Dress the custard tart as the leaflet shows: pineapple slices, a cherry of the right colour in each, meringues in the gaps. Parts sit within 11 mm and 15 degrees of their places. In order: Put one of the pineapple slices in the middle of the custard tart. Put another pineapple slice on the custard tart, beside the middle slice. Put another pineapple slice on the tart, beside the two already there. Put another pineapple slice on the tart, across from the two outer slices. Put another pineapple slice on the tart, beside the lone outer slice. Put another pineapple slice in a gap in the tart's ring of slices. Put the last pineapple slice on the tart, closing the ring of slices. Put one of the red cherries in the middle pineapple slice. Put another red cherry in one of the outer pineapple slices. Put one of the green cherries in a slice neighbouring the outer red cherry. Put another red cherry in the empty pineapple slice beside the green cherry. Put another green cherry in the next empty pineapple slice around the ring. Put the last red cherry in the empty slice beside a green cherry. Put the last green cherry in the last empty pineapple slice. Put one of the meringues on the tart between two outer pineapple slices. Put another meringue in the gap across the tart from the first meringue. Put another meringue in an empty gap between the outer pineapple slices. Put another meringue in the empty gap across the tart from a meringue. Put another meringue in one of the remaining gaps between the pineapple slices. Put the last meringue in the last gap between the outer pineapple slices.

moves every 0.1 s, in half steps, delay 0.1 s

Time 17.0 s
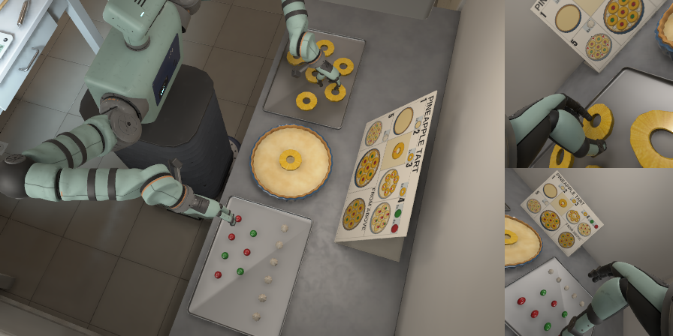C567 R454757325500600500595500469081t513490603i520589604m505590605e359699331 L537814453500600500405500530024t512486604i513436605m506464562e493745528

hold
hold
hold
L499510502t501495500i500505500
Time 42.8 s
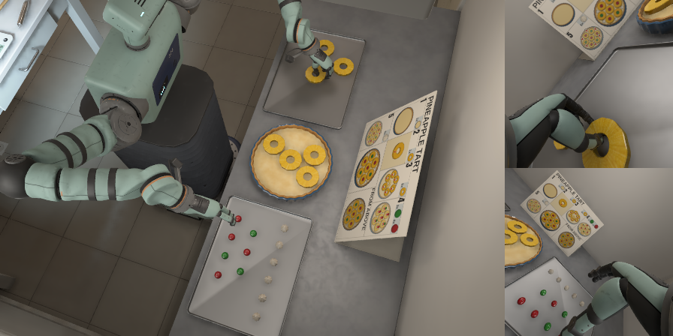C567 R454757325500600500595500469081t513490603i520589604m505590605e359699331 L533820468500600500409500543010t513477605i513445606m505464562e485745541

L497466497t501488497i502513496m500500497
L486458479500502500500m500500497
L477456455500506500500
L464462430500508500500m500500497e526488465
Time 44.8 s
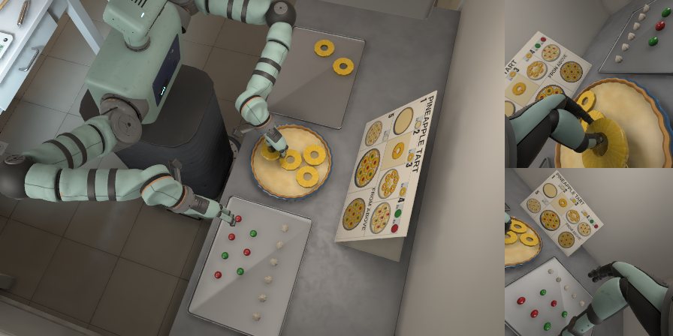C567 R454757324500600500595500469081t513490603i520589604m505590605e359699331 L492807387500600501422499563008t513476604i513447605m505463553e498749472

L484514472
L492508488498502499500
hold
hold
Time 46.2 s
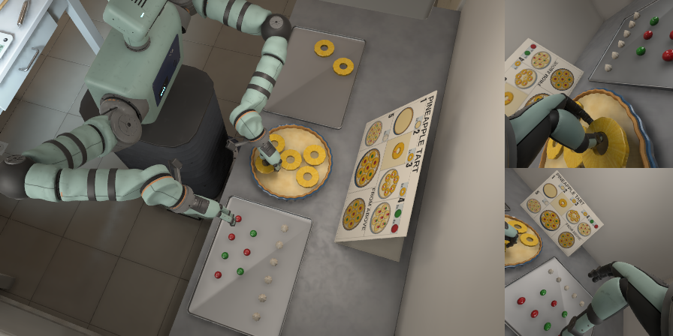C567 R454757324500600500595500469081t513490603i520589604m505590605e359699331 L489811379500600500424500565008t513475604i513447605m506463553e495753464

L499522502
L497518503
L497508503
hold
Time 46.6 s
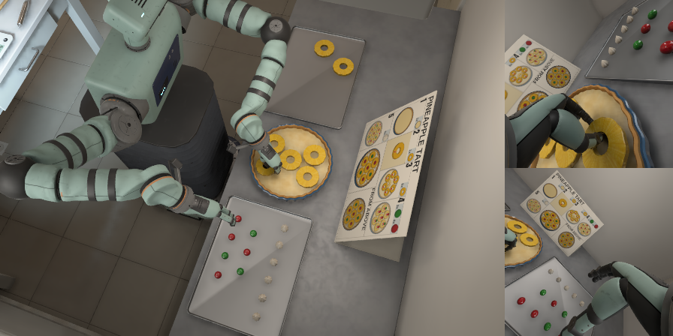C567 R454757324500600500595500469081t513490603i520589604m505590605e359699331 L489816379500600500424500565008t513475604i513447605m506463553e494755464

hold
Lt500491498i501509498
L499498502t500497499i500503499
Lt500501500i500499500
Lt500501500i500499500
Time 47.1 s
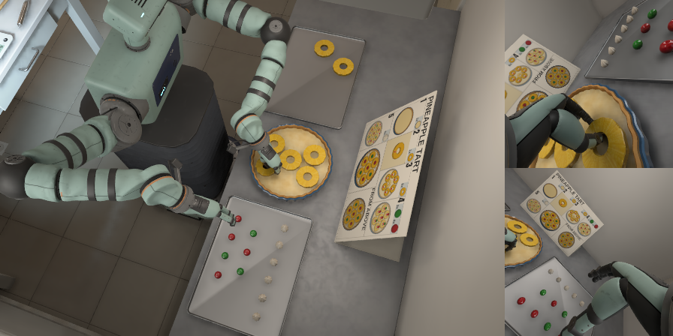C567 R454757324500600500595500469081t513490603i520589604m505590605e359699331 L489816379500600500424500565009t513476604i513446605m506463553e494755464

Lt500502500i500498500
L499494504t500502500i500498500
L499482504t500506500i500494500m500500501
L501466506t500507500i500492500m500501505
L511462527500496500500m500502506
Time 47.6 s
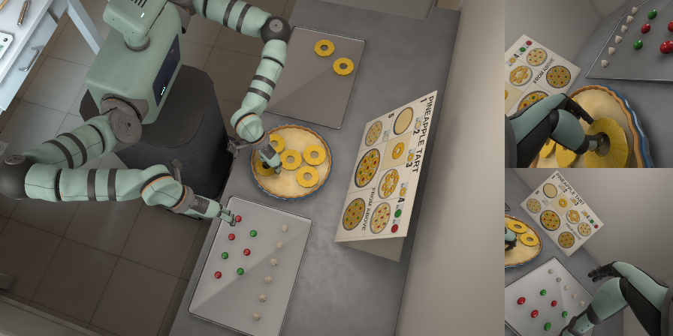C567 R454757324500600500595500469081t513490603i520589604m505590605e359699331 L489814379500600500424500565014t513479604i513443605m505463553e494755464

L523466555500490500500m500501506
L534474579500488500500m500500505
L543482597502486501500
L545488603502486501500e520480593
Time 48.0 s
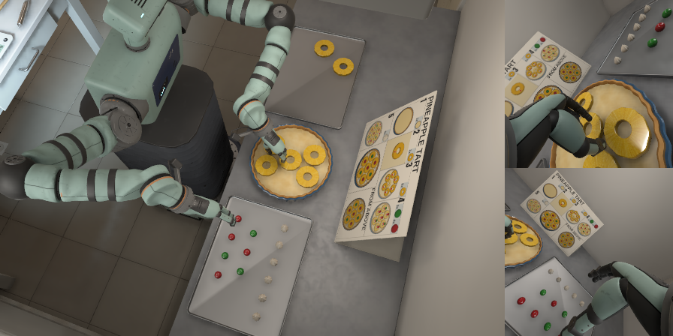C567 R454757324500600500595500469081t513490603i520589604m505590605e359699331 L492808387500600500421501561022t513485604i513436605m505464559e498750474

L544490605502486501500e513480595
L544494605502486501500e506486597
L546496605500486500500m500500501e497488598
L546498605501486498500
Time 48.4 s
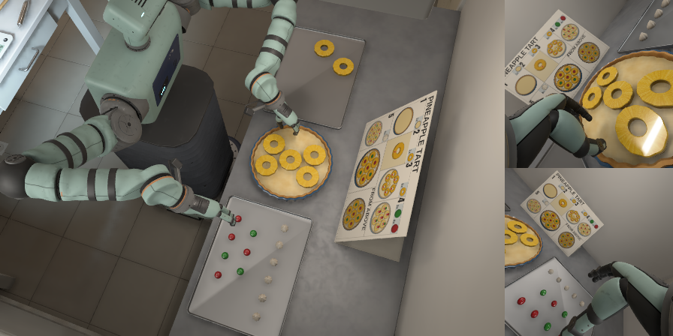C567 R454757325500600500595500469081t513490603i520589604m505590605e359699331 L502806409500600500415500553023t513485604i513436605m505464562e501746495

L544500605503486500500
L545500603502486501500
L545500603502486501500
L545502603500486500500
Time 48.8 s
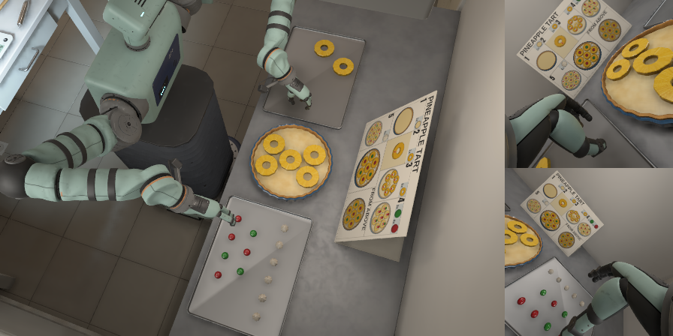C567 R454757325500600500595500469081t513490603i520589604m505590605e359699331 L514806434500600500410500543023t513485604i513436605m505464563e498744517

L545502603500486500500
L545502603503484500500
L545504601503486500500e461478561
L545506601500486500500
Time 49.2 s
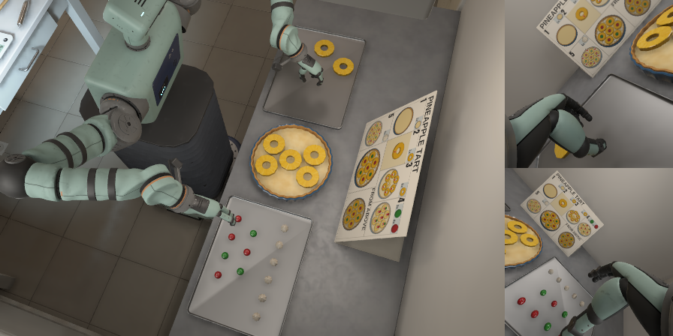C567 R454757325500600500595500469081t513490603i520589604m505590605e359699331 L524807457500600500405500533023t513485604i513436605m505464563e489741535

L543506602500486500500
L543508602501486498500
L543510599501486498500
L538512590500486500500
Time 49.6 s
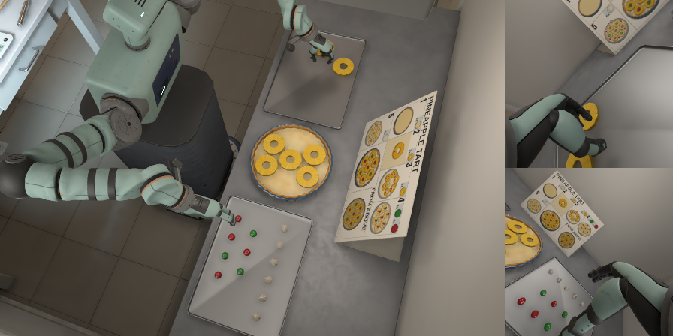C567 R454757325500600500595500469081t513490603i520589604m505590605e359699331 L534809479500600500403500523023t513485604i513436605m505464563e480737547

L534514576500488500500
L524514556501492498500
L515514535501494498500
L506508518
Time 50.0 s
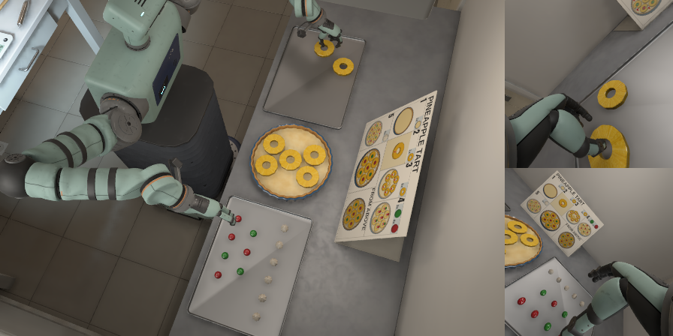C567 R454757325500600500595500469081t513490603i520589604m505590605e359699331 L541813496500600500401500514023t513485604i513436605m505464563e475737551

hold
hold
hold
hold
hold
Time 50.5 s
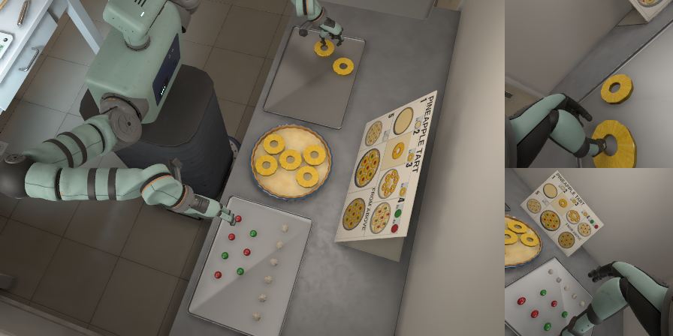C567 R454757325500600500595500469081t513490603i520589604m505590605e359699331 L542814498500600500401500513023t513485604i513436605m505464563e475737551

L497496497
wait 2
L498498499
hold
Lt500498500i500503500
L500510500t500495500i500505500
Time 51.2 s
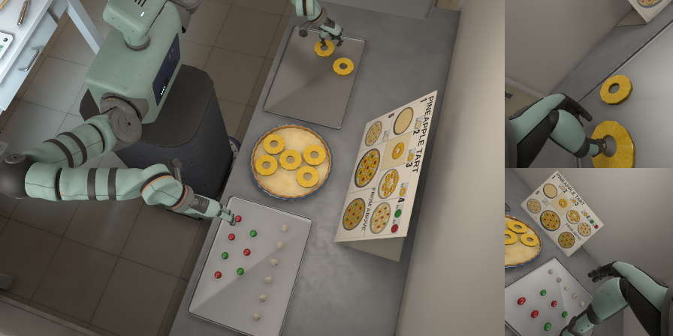C567 R454757325500600500595500469081t513490603i520589604m505590605e359699331 L542815497500600500401500513023t513485604i513436605m505464563e475737551

L500522500i500505500
L500522500i500505500
L499516502t500497500i500505500
L497508500t500497500i500505500
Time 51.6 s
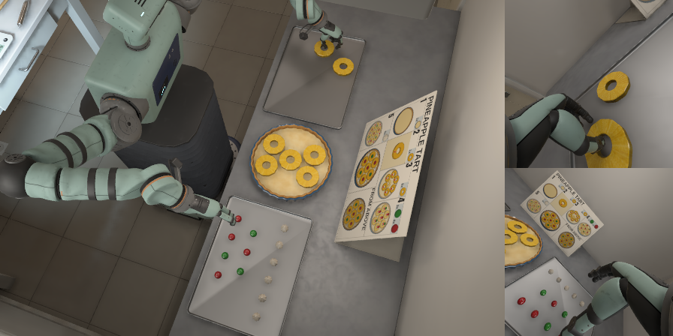C567 R454757325500600500595500469081t513490603i520589604m505590605e359699331 L543819497500600500401500513016t513481604i513441605m506464563e476739551

Lt500497500i500505500
Lt500497500i501505500
Lt500497500i501506500
Lt500499500i500503499
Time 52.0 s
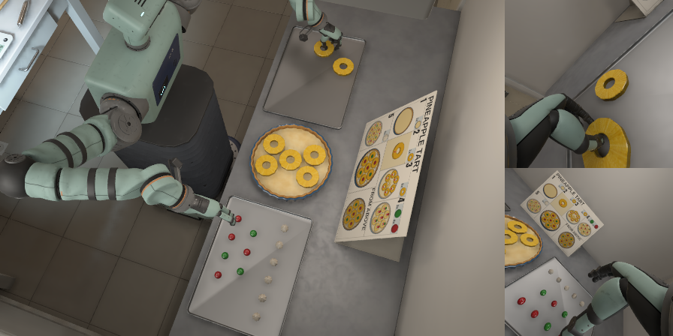C567 R454757325500600500595500469081t513490603i520589604m505590605e359699331 L543820497500600500401500513011t513478604i513445606m506464563e477740550

Lt500494499i501507498m500500498
Lt501489497i502511496m500500497
L497496500t501488497i502512496
L497482500t501487497i502512496m500500497e503488497
L498464496t501488497m500500497
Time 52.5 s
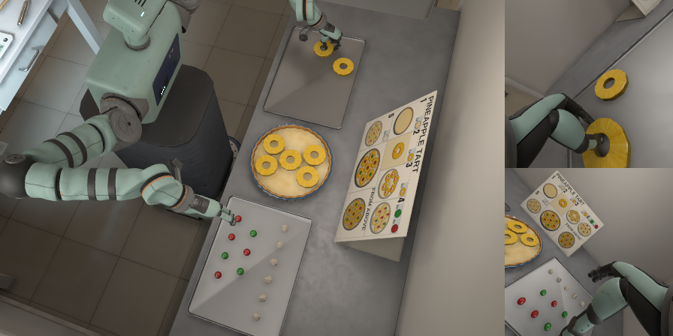C567 R454757325500600500595500469081t513490603i520589604m505590605e359699331 L542819497500600500401500513009t513477604i513448605m506464560e477740550

L492456478
L485456455500502500500m500500497
L477464430
L472470410
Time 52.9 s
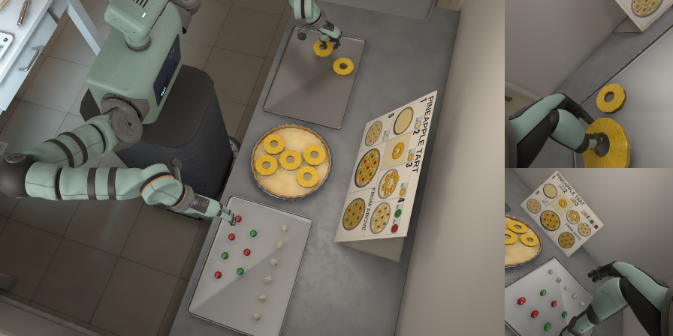C567 R454756325500600500595500469081t513490603i520589604m505590605e359699331 L540811490500600500401500514008t513476604i514448605m506464557e477737550

L471478402m500500498
L470484401500502500500
L470486401e546510440
L469488402499502502500m500499498e545508431
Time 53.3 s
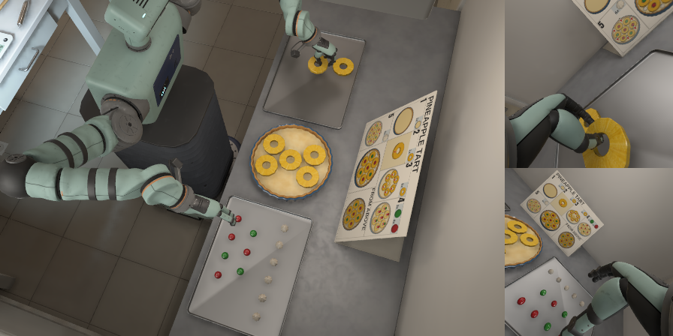C567 R455757325500600500595500469081t513490603i520589604m505590605e359699331 L534807469500600500401500514008t513476604i514448605m506464554e485739541

L469488402e544510427
L469492402500502500500e541514420
L471494402e538514412
L470494404498502499500e531512412
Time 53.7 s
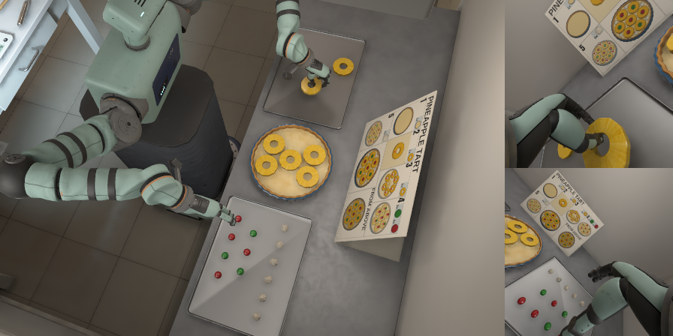C567 R454757325500600500595500469081t513490603i520589604m505590605e359699331 L528806447500600500401500516009t513476604i514448605m506463553e495741525

L467498404e526512408
L469498402500502500500
L469500402
L469502405498502499500
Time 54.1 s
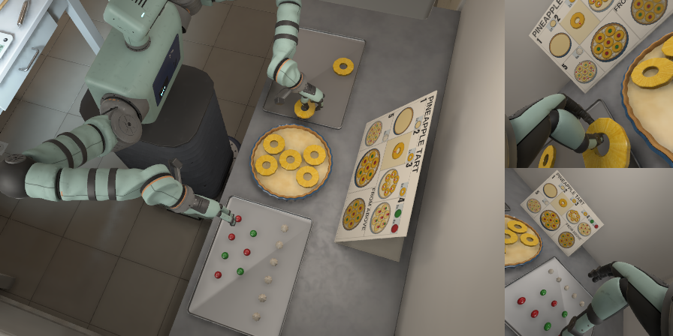C567 R454757325500600500595500469081t513490603i520589604m505590605e359699331 L521806425500600501401499517009t513476604i514448605m506463553e501743505

L473506416
L477508427497502500500
L483512448
L488512470
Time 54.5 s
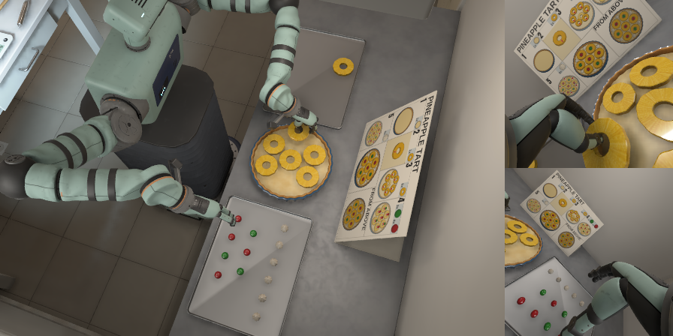C567 R454757324500600500595500469081t513490603i520589604m505590605e359699331 L516808407499600500402499518009t513476604i514448605m506463553e501746486

L494508488
Lt502488497
hold
hold
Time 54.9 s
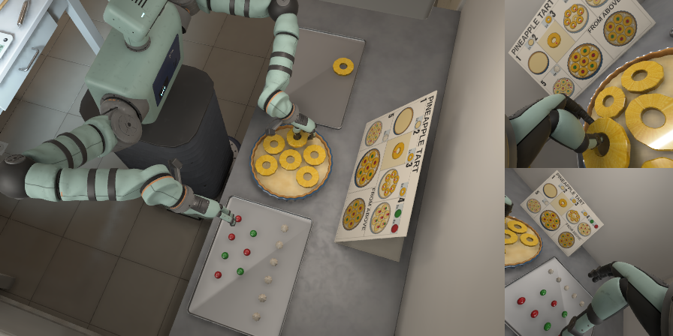C567 R454757324500600500595500469081t513490603i520589604m505590605e359699331 L515810404500600500402500518009t514476604i514448605m506463553e500748481

hold
hold
L498496506
L499496507
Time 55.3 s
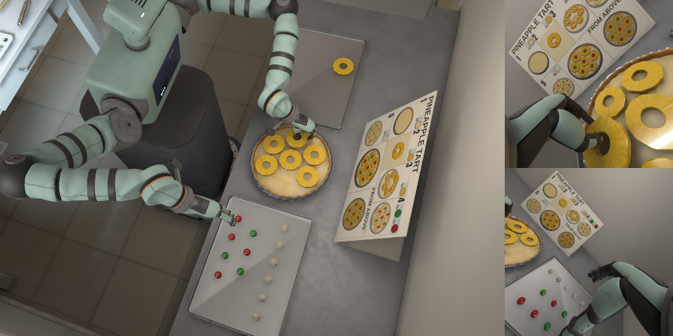C567 R454757324500600500595500469081t513490603i520589604m505590605e359699331 L515810404500600500402500518009t514476604i514448605m506463553e500748481

hold
hold
hold
L500510503
L500522503501500498500
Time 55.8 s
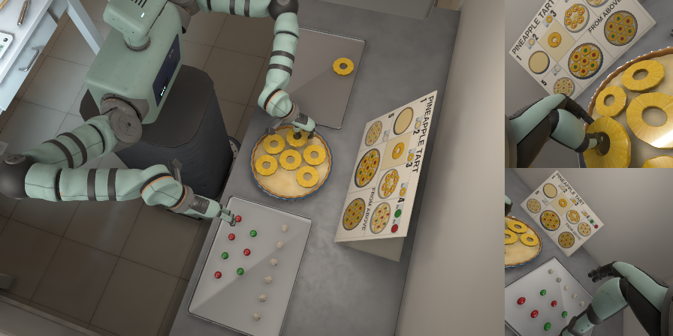C567 R454757324500600500595500469081t513490603i520589604m505590605e359699331 L515810404500600500402500518009t514476604i514448605m506463553e500748482

L499522504
L499518504
hold
hold
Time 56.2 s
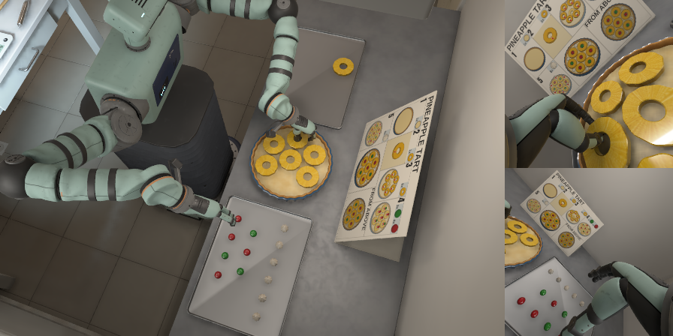C567 R454757324500600500595500469081t513490603i520589604m505590605e359699331 L516815405500600500402500518009t514476604i514448605m506463553e500752481

hold
L499498502t500494499i500506499
L499500502t500499500i500501500
Lt500501500i500499500
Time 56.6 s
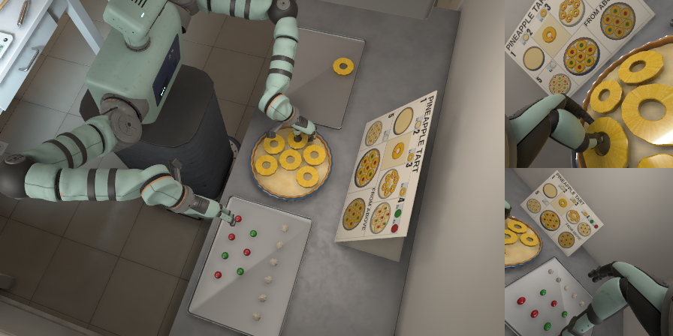C567 R454757324500600500595500469081t513490603i520589604m505590605e359699331 L516816405500600500402500518009t514476604i513448605m506463553e500752481

Lt500502500i500499500
Lt500502500i500498500
L497496503t500503500i500497500
L497482503t499509500i500489500m500501504
L501466506500502500500t499507500m500501506
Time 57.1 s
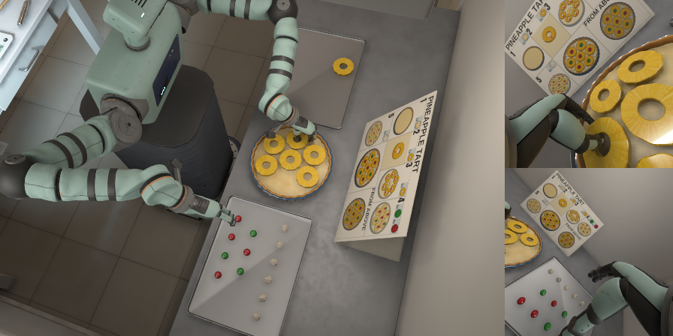C567 R454757324500600500595500469081t513490603i520589604m505590605e359699331 L516816405500600500402500518013t514479605i513445606m506463553e500752481

L509460520500510500500i500493500m500501507
L521462540500520500500t500501500m500500505
L533472561499528502500m500500504
L541482577499534502500e499486600
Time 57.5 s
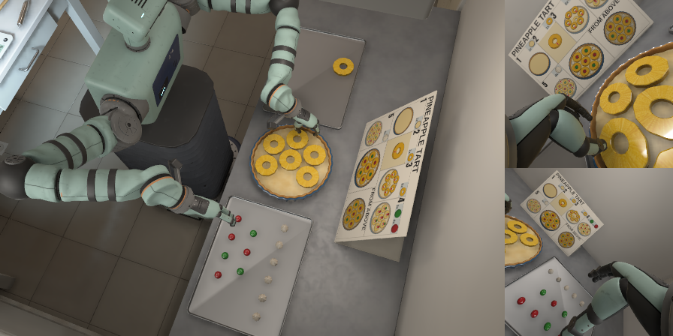C567 R454757324500600500595500469081t513490603i520589604m505590605e359699331 L518809409500600500403500526024t513486605i513436606m506464560e501748488

L544488582500536500500
L546492583500534500500
L546498583500534500500
L546498583500536500500
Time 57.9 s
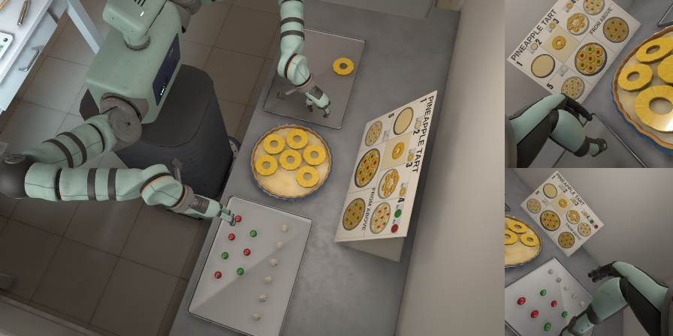C567 R454757325500600500595500469081t513490603i520589604m505590605e359699331 L528806426500600500413500549023t513485605i513436606m506464562e500745510

L546500583500536500500
L544504582500534500500
L544506582500534500500
L545506581500536500500
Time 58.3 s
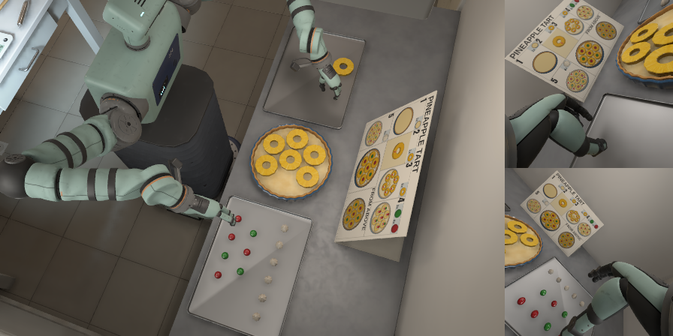C567 R454757325500600500595500469081t513490603i520589604m505590605e359699331 L538807444500600500429500571023t513485605i513436606m506464562e494744527

L545510581500536500500
L544512579500536500500
L539514573500532500500
L531516561500528500500
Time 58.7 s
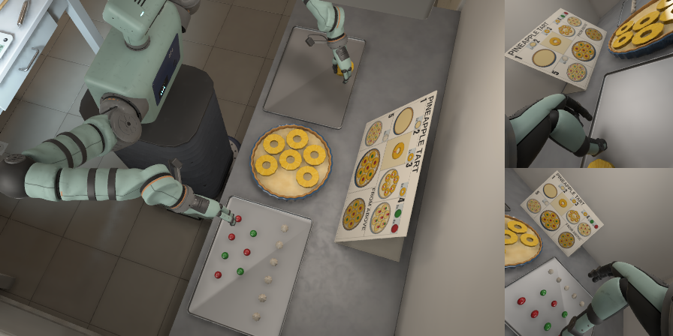C567 R454757325500600500595500469081t513490603i520589604m505590605e359699331 L548810462499600500450500587023t513485605i513436606m506464562e490746534

L520520542501522498500
L511518524501514498500
L504510511500508500500
hold
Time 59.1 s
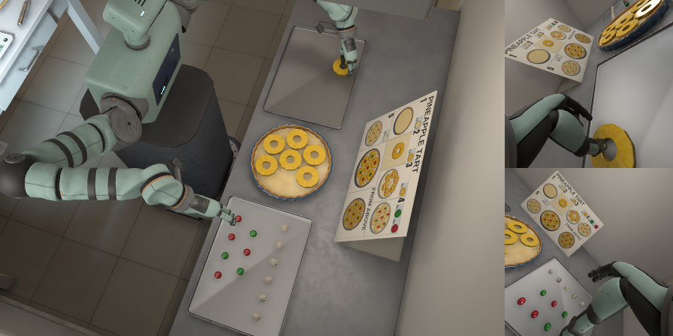C567 R454757325500600500595500469081t513490603i520589604m505590605e359699331 L554814471500600500465500594023t513485605i513436606m506464562e490752534

hold
hold
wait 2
L498496499
L497496497
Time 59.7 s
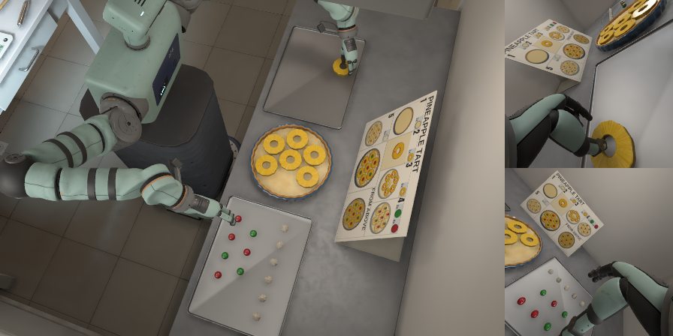C567 R454757325500600500595500469081t513490603i520589604m505590605e359699331 L554815472499600500466500594023t513485605i513436606m506464562e490753534

hold
hold
hold
L500510500t499494500i499505500
